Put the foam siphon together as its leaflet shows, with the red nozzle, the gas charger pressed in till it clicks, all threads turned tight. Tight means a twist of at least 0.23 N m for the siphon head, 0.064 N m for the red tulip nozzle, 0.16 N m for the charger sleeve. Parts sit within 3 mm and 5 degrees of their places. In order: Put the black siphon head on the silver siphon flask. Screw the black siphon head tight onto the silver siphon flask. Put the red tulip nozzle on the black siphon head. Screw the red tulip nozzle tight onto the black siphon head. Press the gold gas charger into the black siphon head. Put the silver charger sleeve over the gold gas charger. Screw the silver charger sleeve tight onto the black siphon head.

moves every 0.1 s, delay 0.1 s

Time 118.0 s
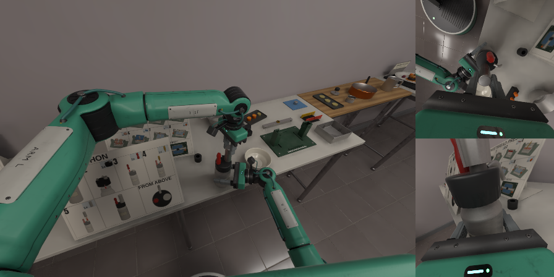C543 R508658361403516521521499598069e579652259 L520618361500600500451500587028e431554332

hold
hold
L499499499500496500500
L499499499500477500500
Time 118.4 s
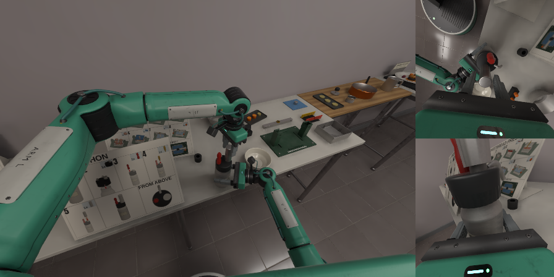C543 R508658361403515521521500598069e579652259 L520618361500600500451500587040e431554332

L499499499500458500500
L499499499500448500500e502496500
L499499499500446500500
L499499499500446500500
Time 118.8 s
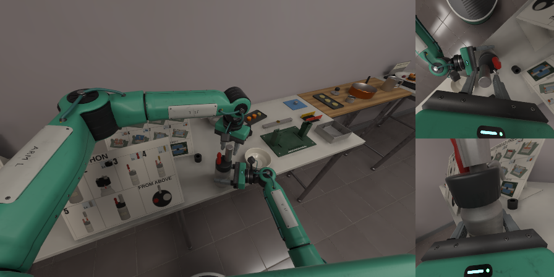C543 R508658361403515521521500598069e579652259 L520618361500600500410500543040e432553332

L499499499500446499500
L499499499500446499500
L499499499500446499500
L500499499500446500500
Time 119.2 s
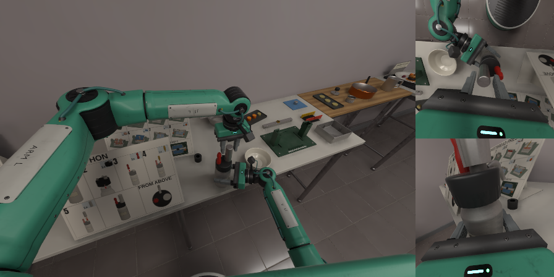C543 R508658361403515521521500598069e579652259 L520618361500600500406500466040e431552332

L499499499501446500500
L499499499501446500500
L499499499500446499500
L499499498500446499500
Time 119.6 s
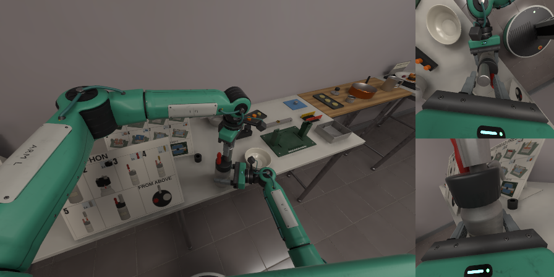C543 R508658361403515521521500598069e579652259 L520618361500600500458500409040e432551332

L499499499500446500500
L499499499500446500500
L500499499500446500500
L499499499500446500500e502496500
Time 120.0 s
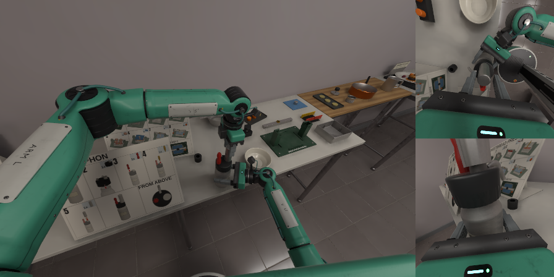C543 R508658361403515521521500598069e579652259 L520618361500600500535500406040e432551332

L499499499501446500500
L499499499501445499500
L499499499500446499500
L499499499500446500500
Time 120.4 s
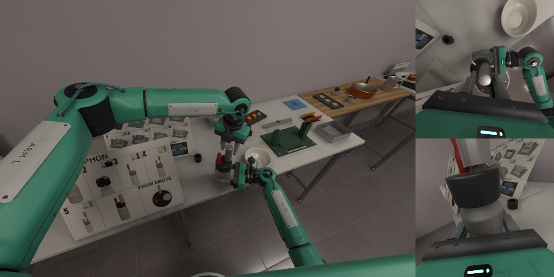C543 R508658361403515521521500598069e579652259 L520618361500600500591500459040e432549332

L499499499500446500500
L499499498500446500500
L499499499500446500500
L499499499500445500500
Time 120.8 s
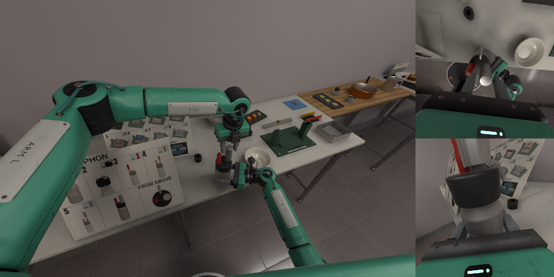C543 R508658361403515521521500598069e579652259 L520618361500600500593500536040e432548332

L499499499500450500500
L499499499500469500500
L499499499501488500500
L499499499
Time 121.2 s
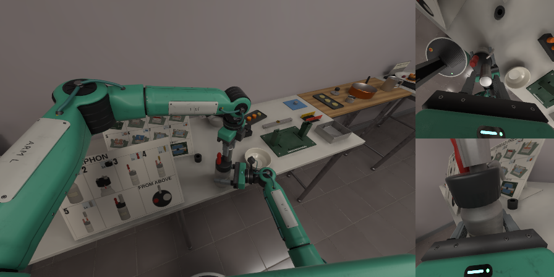C543 R508658361403515521521500598069e579652259 L520618361500600500558500581040e432547332

L499499499500500500477
hold
hold
hold
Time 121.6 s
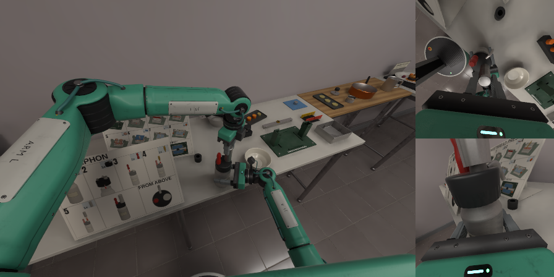C543 R508658361403515521521500598069e579652259 L520618361500600500558500582029e432547332

L499499498500504500500
L499499498500522500500
L499500498500542500500
L499500498500552500500
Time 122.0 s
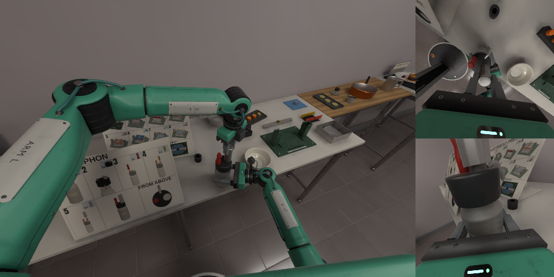C543 R508658361403515521521500598069e579652259 L520618361500600500573500568029e432547332

L499500498499554500500
L499500498499555500500
L499499498500555500500
L499499498500555500500
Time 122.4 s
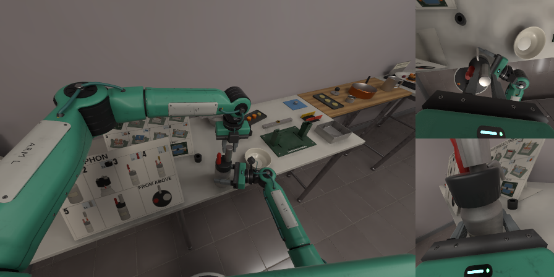C543 R508658361403515521521500598069e579652259 L520618361500600500600500496029e432549332

L499500498500555500500
L499500498500554501500
L499500498500554501500
L499500498499554501500
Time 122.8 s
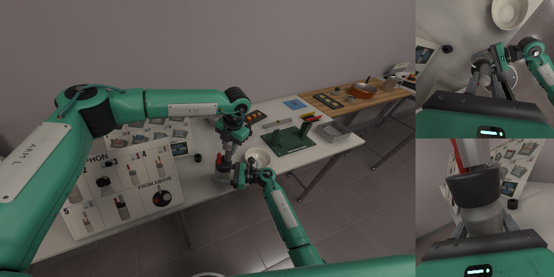C543 R508658361403515521521500598069e579652259 L520618361500600501567500426029e432550332

L498499498499554501500
L499499498500554501500
L499499498500554500500
L499500498500555500500
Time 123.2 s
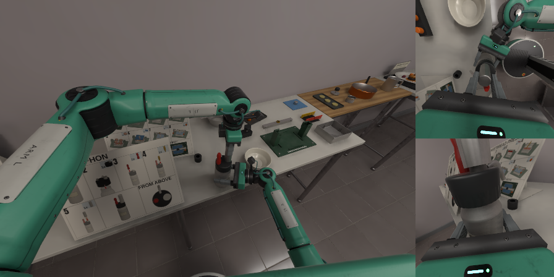C543 R508658361403515521521500598069e579652259 L520618361500600501494501400029e432552332

L499500498500554501500
L499500498500554501500
L499500498499554501500
L499500498499554501500
